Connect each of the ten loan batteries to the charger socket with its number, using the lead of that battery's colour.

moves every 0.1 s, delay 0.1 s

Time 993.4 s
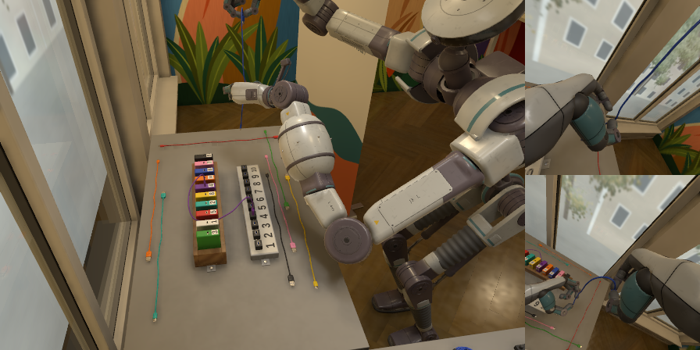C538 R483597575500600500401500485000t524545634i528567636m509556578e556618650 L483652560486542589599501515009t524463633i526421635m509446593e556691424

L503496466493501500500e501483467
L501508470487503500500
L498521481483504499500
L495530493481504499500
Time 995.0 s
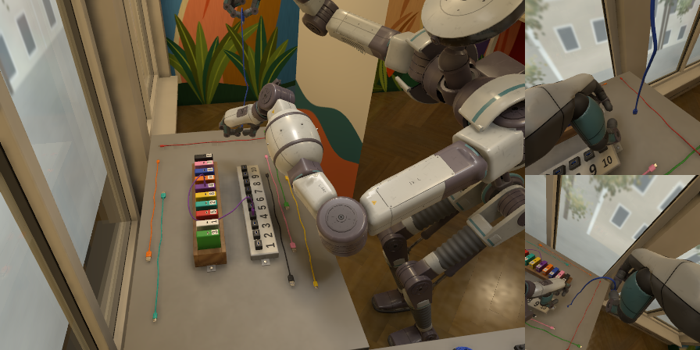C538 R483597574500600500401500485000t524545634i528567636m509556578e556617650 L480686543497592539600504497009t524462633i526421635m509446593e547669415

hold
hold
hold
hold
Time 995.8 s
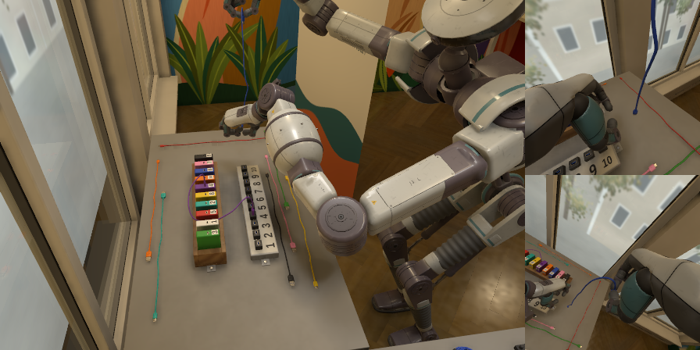C538 R483597574500600500401500485000t524545634i528567636m509556578e556617650 L480686545499593537600504494009t524462633i526421635m509446593e546667419

L501501530496507501500e489491524
L503501525498504501500
L505501518
L503501509500500500500
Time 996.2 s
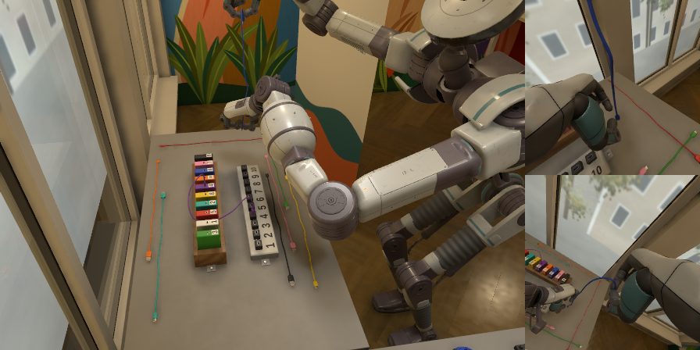C538 R483597575500600500401500485000t524545634i528567636m509556578e556618650 L480687556500595532599505485009t524462633i526421635m509446593e542665427

hold
hold
hold
L501500501t500499500i500502500
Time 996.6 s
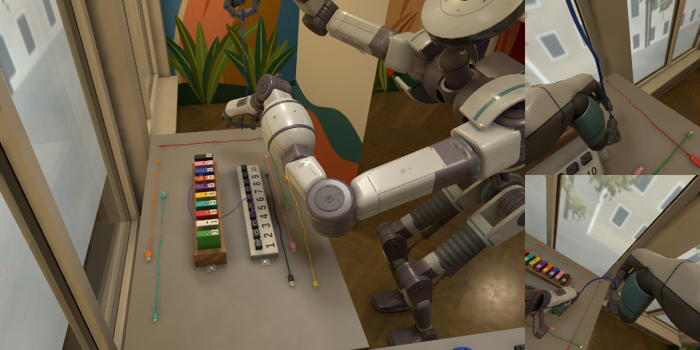C538 R483597574500600500401500485000t524545634i528567636m509556578e556618650 L481687557500595532599505485009t524462633i526421635m509446593e542665428

R500500500 L501500502t500496500i501505500
hold
Lt500496500i501505500
Lt500497500i500505500
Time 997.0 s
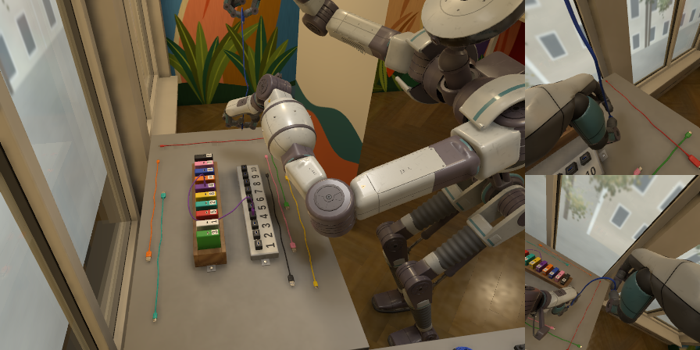C538 R483597574500600500401500485000t524545634i528567636m509556578e556618650 L481687558500595533599505485003t524459633i527425635m509446593e542665428

Li500505500
Lt500497500i500505500
Lt500496500i501505500
Lt500496500i501505500
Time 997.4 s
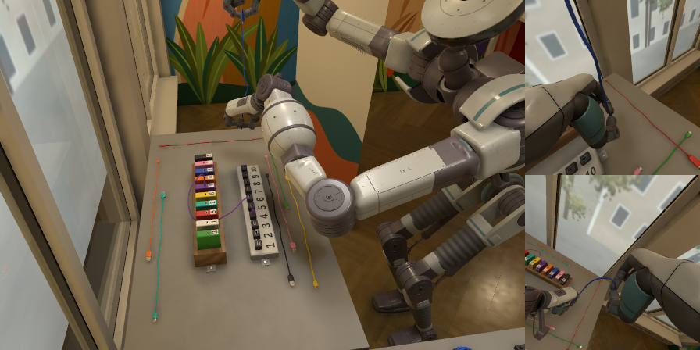C538 R483597574500600500401500485000t524545634i528567636m509556578e556618650 L481687558500595533599505485000t524456633i527431636m509446593e542665428

Lt500500499i500501500
Lt501491495i502509495m500500498
Lt502481490i503517489m500501496
Lt504475486i505523484
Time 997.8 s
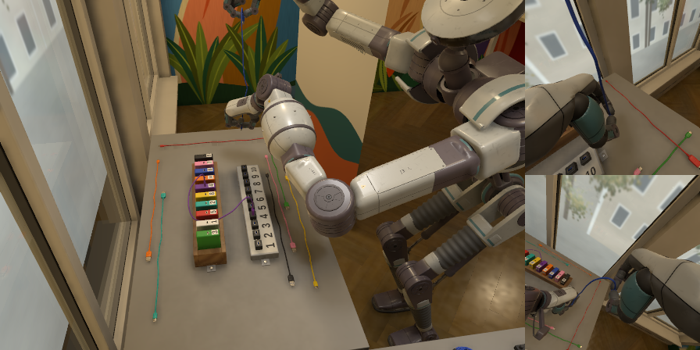C538 R483597574500600500401500485000t524545634i528567636m509556578e556618650 L481687558500595533599505485000t524454633i528433636m509446592e542665428

Lm500500496
Lm500500496
Li505524483m500500496
Lm500500496
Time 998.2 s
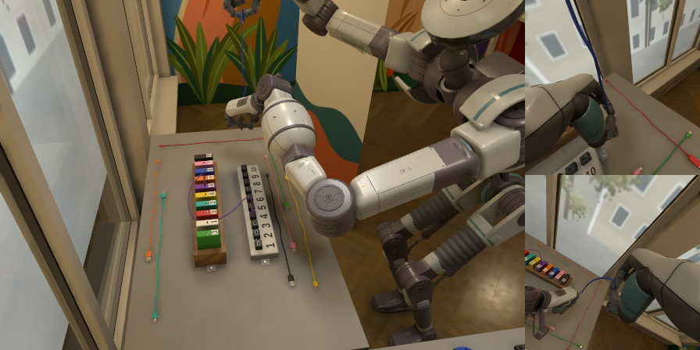C538 R483597574500600500401500485000t524545634i528567636m509556578e556618650 L481687558500595533599505485000t523453633i527433636m509446586e542665428

hold
R498501499 L499497499t504475485m500500496
R485507496498501500500 L497486493500498500500
R471514492495502500500 L493473486500496500500m500500497
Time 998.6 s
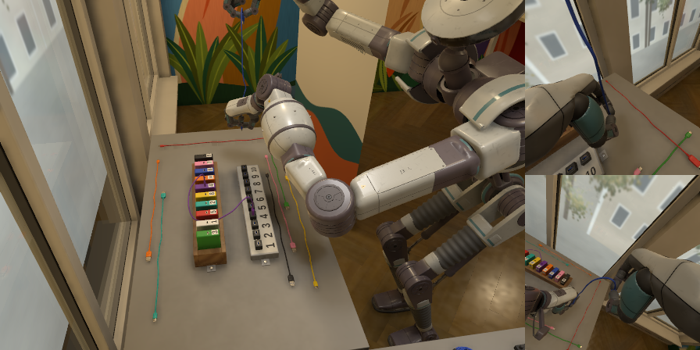C538 R482597574500600500401500485000t524545634i528567636m509556578e555618649 L481686557500595533599505485000t524453633i528433637m509446582e542664428

R460521489493503501500 L489466477501494500500m500499498e497480487
R454524487492503501500 L485465469501492500500
R453527486492503501500e488514489 L482469461501491500500
R454528486492504501500 L481476457501491500500m500499499
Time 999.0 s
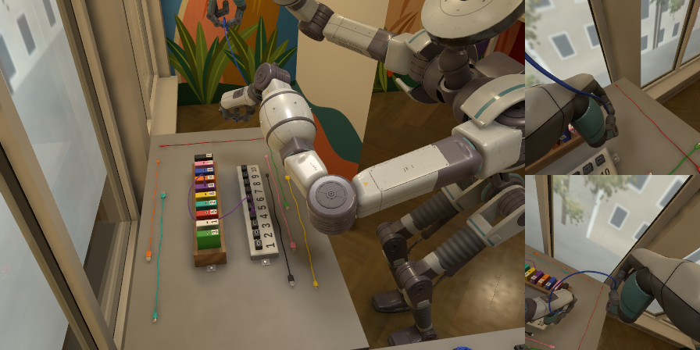C538 R465606569500599490401499489000t524545634i528567636m509556578e549624644 L476672547497594534600505495000t523453634i528433637m509445580e541657421

R456530488492504502500 L479486454501491500500
R456533487492503502500 L478493453501490500500e509496473
R457535488492503502500 L478501452500490500500e511498472
R458537488493503502500 L478505452500490501500e512501474
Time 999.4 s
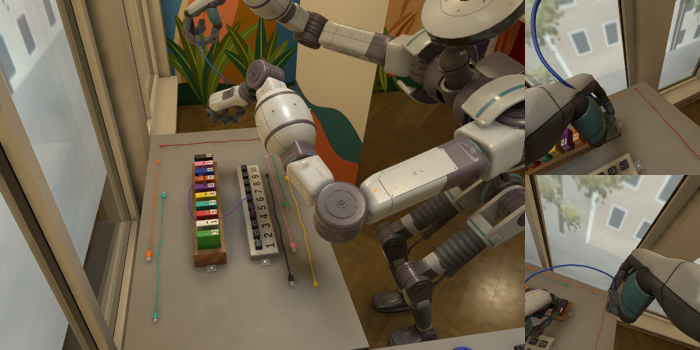C538 R447619563499598479400497494000t524545634i528567636m509556578e544631639 L467666527492594535599505509000t523453634i528433637m509444579e545655410

R460538489493503502500 L479513454501490501500e513507476
R461539488493503502500 L480519457501490500500e513510479
R464538490493503502500 L482527462501491500500e513514483
R467536491494503502500 L485531469500492501500e513515486
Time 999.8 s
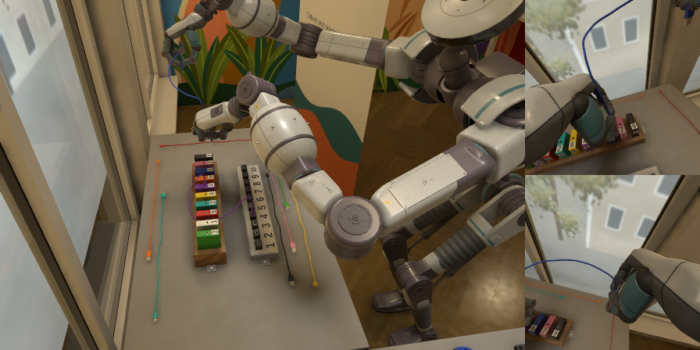C538 R430635558497595469400496498000t524545634i528567636m509556578e540639633 L458672508487593534597505524000t523453634i528433637m509444579e551659401

R474530493495503501500 L490529478500494501500e510514490
R482522494497502501500 L494522487500496500500e507511495
R490512498 L497512493500498500500e504506497
L500504498
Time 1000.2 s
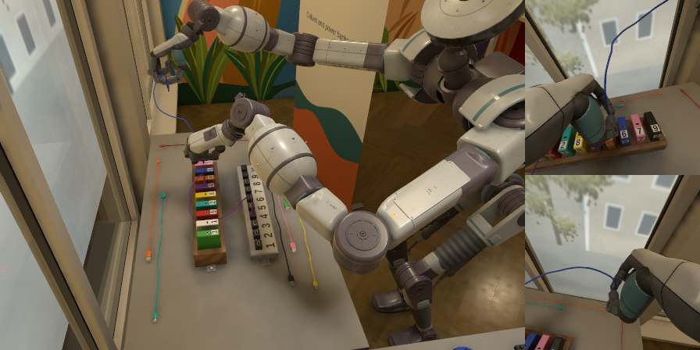C538 R420647555495593464400496501000t524545634i528567636m509556578e538644629 L454684499484593533595505531000t523453634i528433637m509444579e554664398

R501500500499500501500
hold
R500500500
hold
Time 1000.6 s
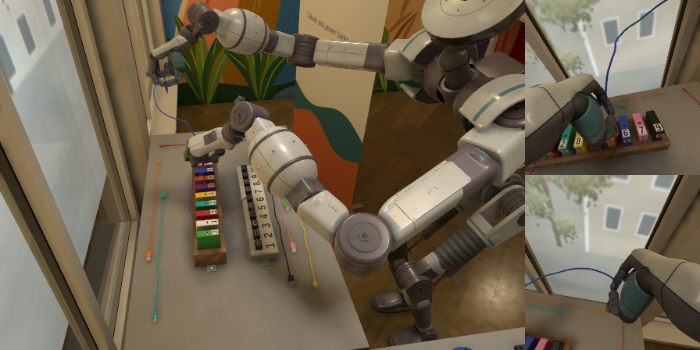C538 R420647555494593463400494502000t524545634i528567636m509556578e539644629 L454684499484593533595506531000t523453634i528433637m509444579e554664397

hold
L500500502
L499502507500499500500
L498505511
